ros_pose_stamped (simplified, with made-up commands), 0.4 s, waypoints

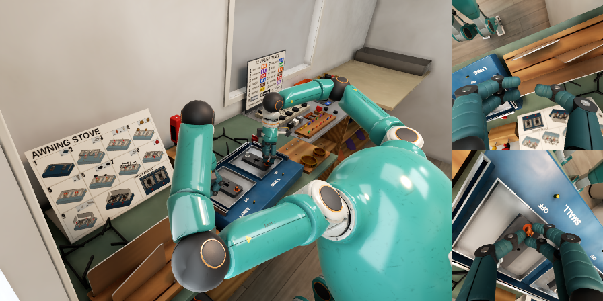R 455 -21 98, -8 5 -100, -84 54 9, 3, tips 0 -12 144, 12 15 147, -12 2 142. L 331 391 224, 0 0 -100, 25 97 0, 20, tips 0 19 129, 12 -18 131, -12 -18 131. Base. Camera -137 725 752, 62 -56 -55, -64 -76 5
right_pose: {position: {x: 0.4555, y: -0.0211, z: 0.0984}, orientation: {x: 0.477, y: -0.878, z: -0.040, w: 0.022}}
right_gripper: {position: 0.0030}
right_thumb: {thumb_x: 0.0000, thumb_y: -0.0116, thumb_z: 0.1440}
right_index: {index_x: 0.0115, index_y: 0.0150, index_z: 0.1471}
right_middle: {middle_x: -0.0115, middle_y: 0.0019, middle_z: 0.1424}
left_pose: {position: {x: 0.3307, y: 0.3913, z: 0.2243}, orientation: {x: 0.127, y: 0.992, z: -0.001, w: 0.001}}
left_gripper: {position: 0.0204}
left_thumb: {thumb_x: 0.0000, thumb_y: 0.0192, thumb_z: 0.1293}
left_index: {index_x: 0.0115, index_y: -0.0184, index_z: 0.1307}
left_middle: {middle_x: -0.0115, middle_y: -0.0182, middle_z: 0.1308}
base: {forward: 0.0000, left: 0.0000, turn_left: 0.000}

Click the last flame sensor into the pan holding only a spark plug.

right_pose: {position: {x: 0.4540, y: -0.0188, z: 0.1120}, orientation: {x: 0.477, y: -0.878, z: -0.042, w: 0.019}}
right_gripper: {position: 0.0142}
right_thumb: {thumb_x: 0.0000, thumb_y: -0.0164, thumb_z: 0.1450}
right_index: {index_x: 0.0115, index_y: 0.0160, index_z: 0.1461}
right_middle: {middle_x: -0.0115, middle_y: 0.0143, middle_z: 0.1457}
left_pose: {position: {x: 0.3306, y: 0.3913, z: 0.2243}, orientation: {x: 0.127, y: 0.992, z: -0.001, w: 0.001}}
left_gripper: {position: 0.0205}
left_thumb: {thumb_x: 0.0000, thumb_y: 0.0190, thumb_z: 0.1294}
left_index: {index_x: 0.0115, index_y: -0.0185, index_z: 0.1306}
left_middle: {middle_x: -0.0115, middle_y: -0.0187, middle_z: 0.1312}
base: {forward: -0.0001, left: -0.0005, turn_left: 0.001}
